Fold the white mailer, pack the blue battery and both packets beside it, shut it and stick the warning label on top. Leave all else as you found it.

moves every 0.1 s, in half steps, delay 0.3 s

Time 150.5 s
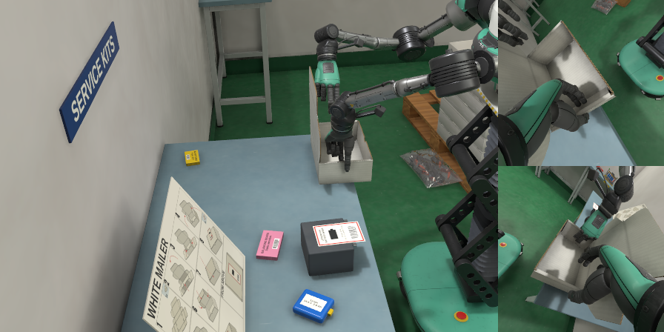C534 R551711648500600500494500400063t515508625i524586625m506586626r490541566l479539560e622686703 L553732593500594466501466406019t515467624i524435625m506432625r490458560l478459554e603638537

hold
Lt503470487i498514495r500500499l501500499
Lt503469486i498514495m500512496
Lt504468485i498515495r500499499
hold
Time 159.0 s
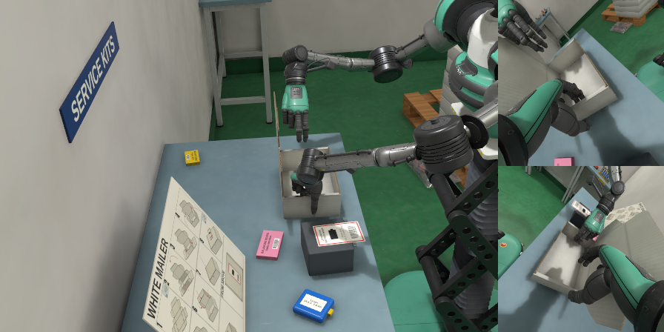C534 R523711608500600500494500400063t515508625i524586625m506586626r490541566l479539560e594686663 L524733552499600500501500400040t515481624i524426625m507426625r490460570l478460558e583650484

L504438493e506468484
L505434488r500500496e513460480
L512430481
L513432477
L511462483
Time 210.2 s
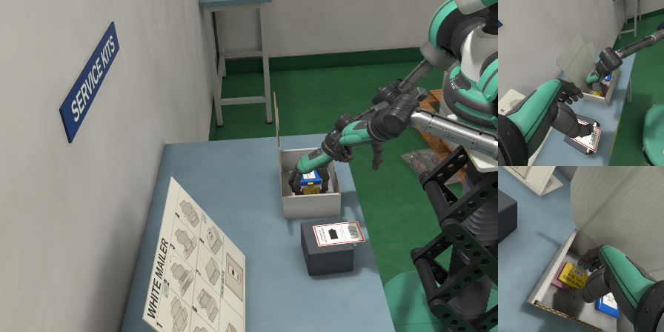C534 R526735568500600500400500501049t515514625i521579626m504579625r488579622l473582610e594705639 L551681524506598519571509430061t515491625i521415626m504415625r487415622l472413609e633647451

R500446500e477480495
R500476500
hold
hold
R502454507500500503500t500501500i500498500m500499500r500499500e481480509 L466524496503512508500t500502500i500498500m500498500r500498500l500498500
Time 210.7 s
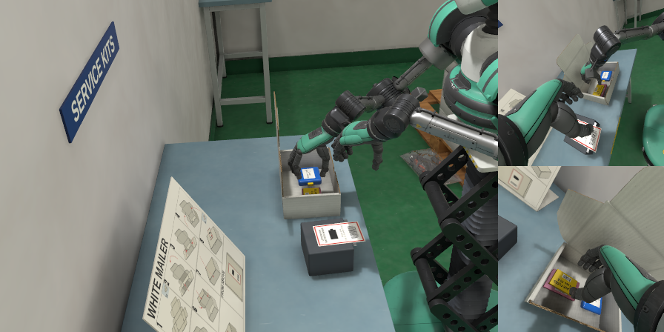C534 R526720567500600500400500501049t515514625i521579626m504579625r488579622l473582610e590702638 L551681524506598519571509430061t515491625i521415626m504415625r487415622l472413609e633648451

R503410514502498504500t500505500i500494500m500495500r500495500l500497500e457448526 L432550491508524515500t500505500i500495500m500495500r500495500l501498500
R501390517500496506500e442424536 L416564488511530518500l501499500
R499392518500496503500t500505500i500495500m500495500r500495500l500497500e449426532 L415564486509530519500l500498499
R501392520500496503500t500504499m500499499l500495500e457430523 L416564488508530521500
R504390520500496506500t501512497i500493498m500497499e464430515 L418560489508530521500
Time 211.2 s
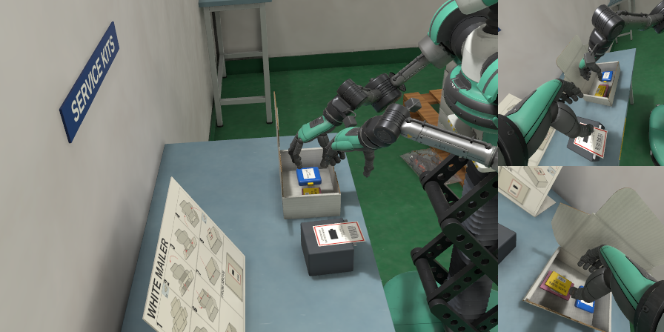C534 R526708569497600500400497500044t515517625i521575626m504576625r488576622l473580610e582692642 L542687523501598522561517423067t515494625i521412626m504412625r487412622l473411609e625653452

R505390518500496506500t500502499i500499499m500499500l500498500e471436508 L416560488508528521500
R502394518502496504500t500507499i500496499m500498500l500499500 L422558487506526520500
R494402516502496504500t499495502i500504501m500500501 L452536493505518513500
R485416513500496506500t499496501e480438506 L483512498
R466442507500496506500e486444512
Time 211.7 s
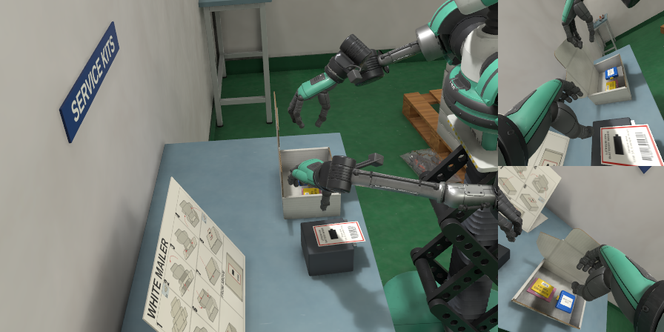C534 R526679574493600500400493497030t516526623i521569624m504572625r488573622l473575610e573675646 L519704520492595531534532412070t515496625i521411626m504410625r487410622l472409608e606667462

R445472503500498506500e492466503
R421504497500498506500e495488493
R411526493500496506500e498498490 L499502499
R438522497
R477508498
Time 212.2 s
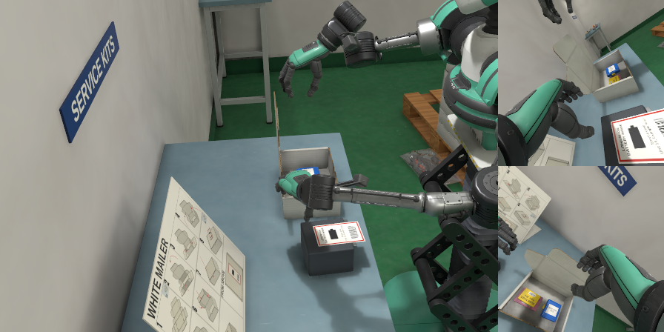C534 R516663577488599500401488494035t515522624i521572625m504572625r488573622l473575610e570664646 L515707520490594533528535410070t515496625i521411626m504410625r487410622l472409608e604669463

R500502500
hold
hold
hold
R499502499
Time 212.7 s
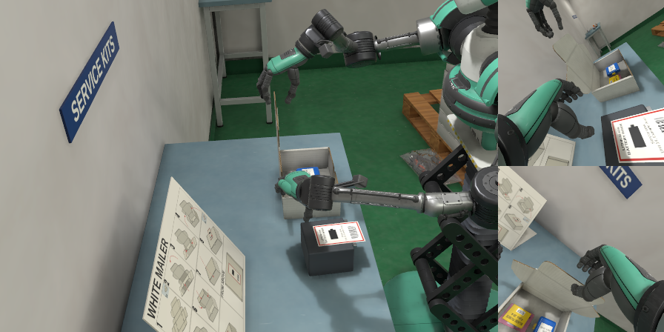C534 R506667576486599500401486492036t515521624i521572625m504572626r488573622l473575610e570664645 L514707519490594533528534410070t515496625i521411626m504410625r487410622l472409608e604669463

hold
L501498501
hold
hold
hold
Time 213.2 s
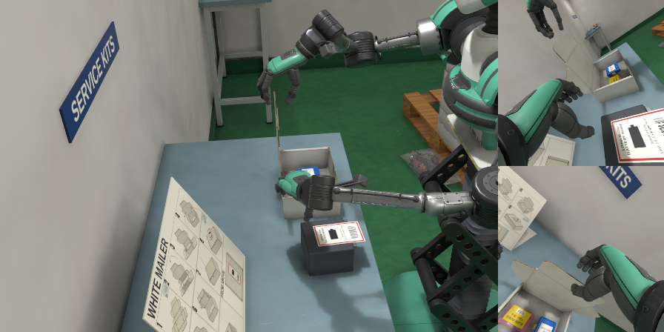C534 R506667576486599500401486492036t515521624i521572625m504572626r488573622l473575610e570664645 L514707519490594533528534410070t515496625i521411626m504410625r487410622l472409608e604669463

R497514500t500505500i500495500m500495500r500495500l500496500 L487502502
R496528499 L476504505
R493534499t500505500i500495500m500494500r500495500l500496500 L471504508500498500500
R492534500500498500500t500504500i500495500m500494500r500495500l500495500 L469504507
R494534500t500504500i500495500m500494500r500495500l500495500 L470504505
R494532500t500504500i500495500m500494500r500495500l500495500 L472504507
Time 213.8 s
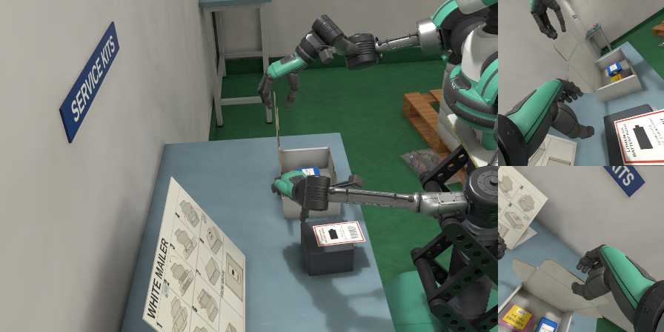C534 R505672575486599500401486492026t515526624i521567625m504567626r488568622l472571610e570667645 L510707520490594533528534411070t515496625i521411626m504410625r487410622l472409608e600670466

R497520500t500504500i500495500m500494500r500495500l500494500 L473502508
Rt500504500i500495500m500494500r500495500l500494500 L476504511
Rt500504500i500495500m500494500r500495500l500494500 L478502512499498501500
Rt500504500i500495500m500494500r500495500l500494500 L481502515
Rt500504500i500494500m500495500r500495500l500494500 L485502519
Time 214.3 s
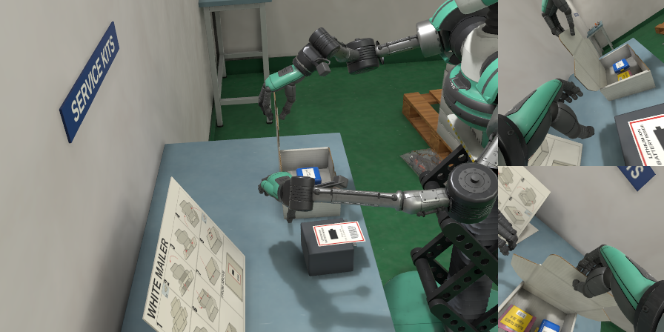C534 R504678575486599500401486491012t515532624i521560626m504558626r488560622l472562610e571670646 L503709522490594533529534411070t515496625i521411626m504410625r487410622l472409608e594671472

Rt500504500i500494500r500495500l500494500 L490502523
Rt500505500r500495500 L491500524
R500500500t500501499i500498499m500498499r500495500l501496499 L494498527
R500504500t502517494i499491496m500494497r500494500l501495499 L495498528
R500510500t504532483i498482491m501490494 L503498530500498500500
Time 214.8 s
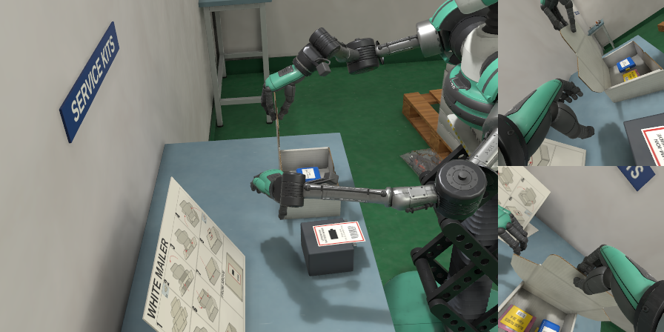C534 R504678575486599500401486491001t515537625i521553626m504552626r487553622l472554610e571670646 L499709528489594532529534411070t515496625i521411626m504410625r487410622l472409608e590672476

Rt506542475i498477488m501487493r501493497l500498500 L532498516500490500500e533498465
Rm501488493r502492496l501498499 L564500502500482500500e568492432
Ri497477488r502491496 L579500506500474500500e584484425
Rm499487493 L579498518500468500500
Rr502492496 L575498534500464500500
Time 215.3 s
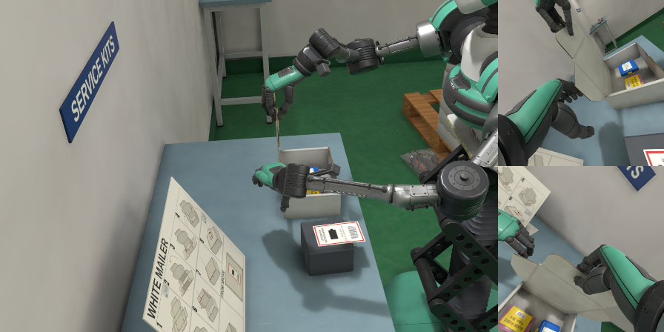C534 R504679575486599500401486491000t516539623i521551625m507550625r487549622l472550609e571670646 L504709533487594531536534413070t515496625i521410626m504410625r487410622l472409608e596671470

Rm499488493 L568500547500462500500i501501500
L557500556500464500500
L546498559500466500500
L531498564500466500500
L513500572500462500500
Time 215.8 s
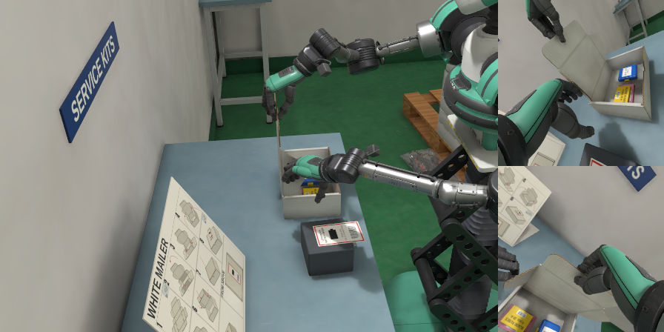C534 R504678575486599500401486490000t515539623i521551625m503550625r488549623l472550609e571671646 L521709540478594525560533427070t515496625i520411625m504410625r487410622l472409608e611665459

L494498577501458501500
L481498573500454503500i502498500
L470498568499452501500i501499500
Ri498478488r502491495l502498499 L456498562499452501500i500499500e426554592
L458500548499462501500i499500500m501498500
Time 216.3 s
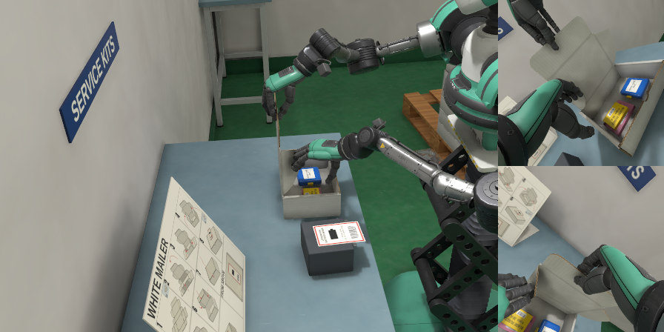C534 R504678575486599500401486490000t515539623i521551625m505550625r488549623l472550609e572671646 L526709557471594517581534452069t515496625i521412625m503412625r487410622l472409608e607672463

L475500526499480501500
hold
Rt505539477r500493496 L496500499m501496500
L508498488497508494500m501495500
Rm500488494l500501500 L530494468494522486500m500494500
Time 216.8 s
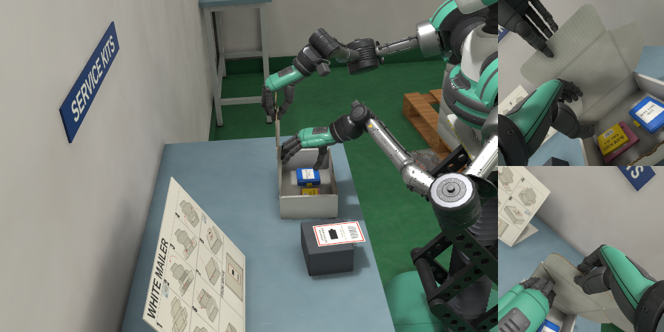C534 R503679576486599500401486491000t516539623i521551625m505550625r489548622l474549608e572671646 L519709569466594508591535479069t515496625i521411625m504414625r487410622l472409608e592683481

Rr502492496 L551488454492530479500
L562484454491528475500
L568482462489522474500
L570482469488516469500
L557484477489510474500m500502500
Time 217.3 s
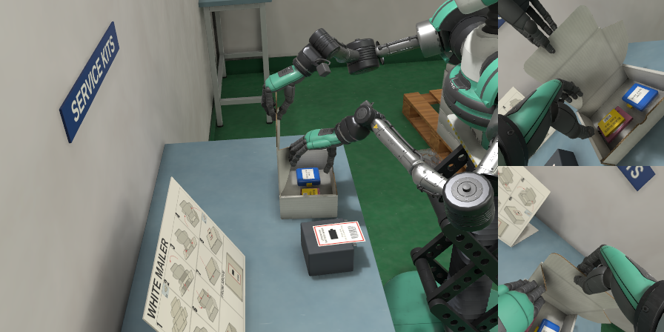C534 R504679576486599500401486491000t516539623i521551625m504550625r487548622l474550608e572671646 L529707561480598508590522462071t515496625i521411625m504408625r487410622l472409608e598676471

L531492488492506485500
hold
Lm500501500
Lm500501500
hold
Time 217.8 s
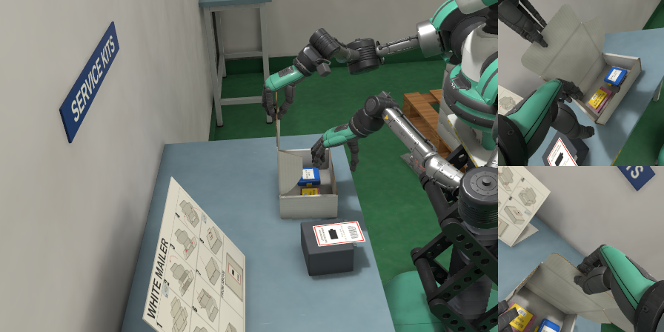C534 R504679576486599500401486491000t516539623i521551625m504550625r487548622l474550608e572671646 L541704556497600502588504453071t515496625i521411625m504410625r487410622l472409608e600671467

hold
R499500499500500500500t505539477m501489494r502491495l499500500
hold
hold
hold
hold
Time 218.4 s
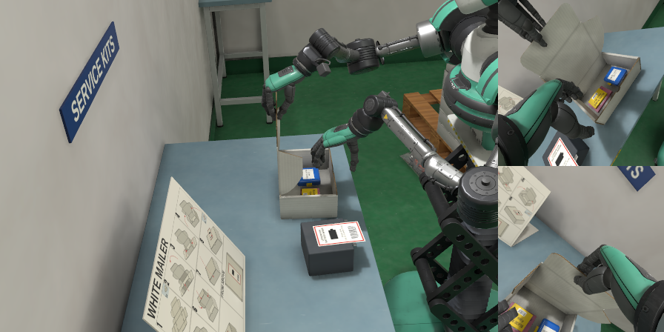C534 R504678576486599500401486491000t516539623i521551625m505550625r487548622l473550608e572671646 L541704556497600501588503453070t515496625i521411625m504410625r487410622l472409608e600671467

R500500500
hold
Rm499488493r503490495
hold
Rt503534481i498481490m499490494r503492495 Li500501500m500502500r500501500l500504501
Rt501515494i499492497m501496498r502496498 Lt500494500i500507500m500507500r500507500l500511501
Rt501500500i500501500m502500500r500501500 Lt500489500i500512500m500512500r500511500l500515501
Rt501499500m503502500r500502500l500501500 Li500512500m500512500r500511500l500512500
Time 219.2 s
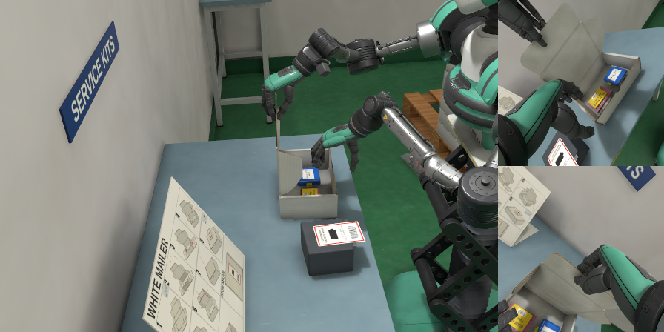C534 R503678575486599500401486490000t515539623i521551625m503549625r485547622l473550608e572671646 L541704556497600501588503453070t515496625i521411625m504411625r487410622l472410608e600671467

Rt500499500i500502500m501502500r500502500l500503500 Lt500490500i500511500m500511500r500511500l500505500
Rt500499500i500502500m501503500r500503500l500503500 Lt500491500i500505500m500505500r500505500l500502500
Rt500497500i500505500m501505500r500505500l499506500 Lt501500500m500501500r500505500
Rt499490500i500511500m500512500r500513500l499512501 Lt501487497i500509498m500505499
Rt499486500i500515500m499516500r501518500l499516501 Lt500497500i500501500m500502500
